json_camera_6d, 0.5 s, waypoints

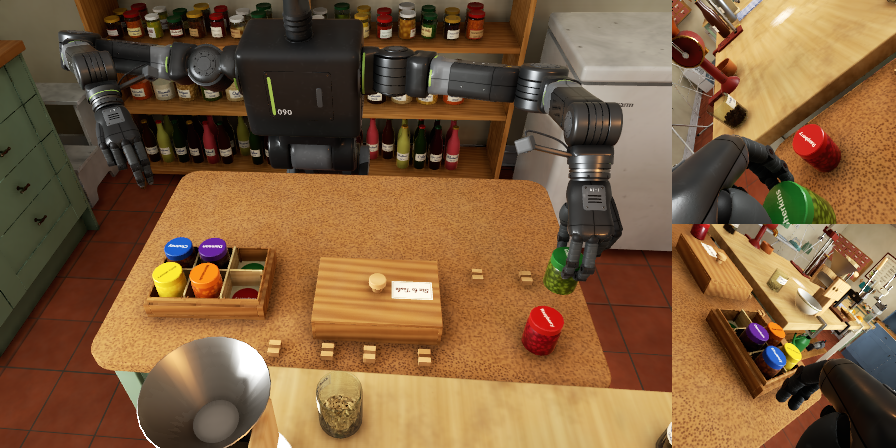R -397 -105 1047, 13 85 50, 45 40 -80, 63, tips 15 8 125, 24 85 126, 7 86 126, -10 40 66, -22 39 60. L 384 59 853, 3 76 65, 8 -65 75, 45, tips 15 -15 124, 23 -75 125, 6 -76 125, -10 -42 56, -22 -41 51. Base. Camera 1590, -3 -75 -66
{"right": {"position": [-0.397, -0.105, 1.047], "rotation": [0.884, -0.332, 0.330, 0.449, 0.399, -0.799], "gripper": 0.063, "thumb": [0.015, 0.008, 0.125], "index": [0.024, 0.085, 0.126], "middle": [0.007, 0.086, 0.126], "ring": [-0.010, 0.040, 0.066], "little": [-0.022, 0.039, 0.060]}, "left": {"position": [0.384, 0.059, 0.853], "rotation": [-0.996, -0.025, 0.081, 0.078, -0.655, 0.752], "gripper": 0.045, "thumb": [0.015, -0.015, 0.124], "index": [0.023, -0.075, 0.125], "middle": [0.006, -0.076, 0.125], "ring": [-0.010, -0.042, 0.056], "little": [-0.022, -0.041, 0.051]}, "base": [0.000, 0.000, 0.000]}

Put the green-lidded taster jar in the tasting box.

{"right": {"position": [-0.398, -0.105, 1.048], "rotation": [0.883, -0.333, 0.329, 0.449, 0.399, -0.800], "gripper": 0.063, "thumb": [0.015, 0.007, 0.125], "index": [0.024, 0.085, 0.126], "middle": [0.007, 0.086, 0.126], "ring": [-0.010, 0.040, 0.065], "little": [-0.021, 0.039, 0.060]}, "left": {"position": [0.313, 0.024, 0.836], "rotation": [-0.996, -0.026, 0.085, 0.081, -0.654, 0.752], "gripper": 0.031, "thumb": [0.017, -0.048, 0.116], "index": [0.022, -0.060, 0.122], "middle": [0.006, -0.059, 0.120], "ring": [-0.010, -0.044, 0.055], "little": [-0.021, -0.041, 0.051]}, "base": [0.001, 0.000, 0.000]}
